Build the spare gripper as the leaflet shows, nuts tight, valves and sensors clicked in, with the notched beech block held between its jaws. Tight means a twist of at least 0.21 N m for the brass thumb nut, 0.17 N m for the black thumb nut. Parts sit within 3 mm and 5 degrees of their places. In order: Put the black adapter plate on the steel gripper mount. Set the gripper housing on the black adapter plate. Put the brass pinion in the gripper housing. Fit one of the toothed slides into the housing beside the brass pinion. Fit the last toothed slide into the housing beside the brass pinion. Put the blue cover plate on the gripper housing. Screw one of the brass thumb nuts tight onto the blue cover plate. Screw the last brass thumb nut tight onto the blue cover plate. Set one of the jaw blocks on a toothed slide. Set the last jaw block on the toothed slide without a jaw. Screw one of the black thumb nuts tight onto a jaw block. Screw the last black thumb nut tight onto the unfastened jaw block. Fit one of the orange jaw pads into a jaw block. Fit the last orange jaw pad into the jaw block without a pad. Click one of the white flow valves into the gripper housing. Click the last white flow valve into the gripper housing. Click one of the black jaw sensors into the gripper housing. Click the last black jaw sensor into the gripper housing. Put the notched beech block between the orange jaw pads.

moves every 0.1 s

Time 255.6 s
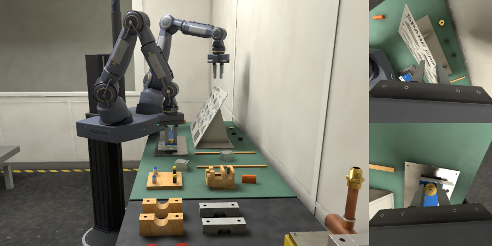C514 R482598561500600499402500480026e447469569 L543534652500600500588500452025e475461688

R499499504501557500500
R499499504501556500500
R500499504501557500500
R500499504500557500500
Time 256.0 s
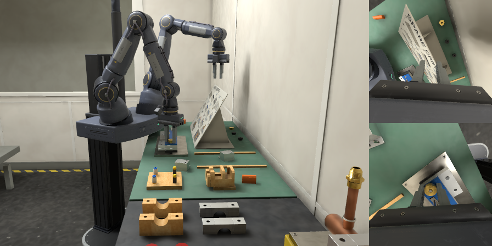C514 R482598561500600500418500557026e450469578 L543534652500600500588500452025e475461687

R501499504500557500500
R501499504500557500500
R501499503500557500500
R501499503500557499500e508506522
